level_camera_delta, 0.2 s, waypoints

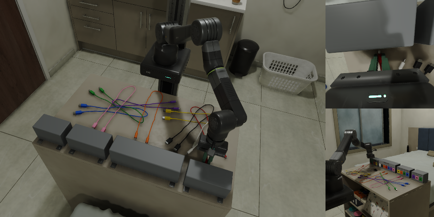R 246 844 487, -5 99 -16, -95 0 30, 10. Base. Camera 1739, 5 74 67, 100 -7 0

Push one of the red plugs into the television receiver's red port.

R497501498500500500490 B500500500
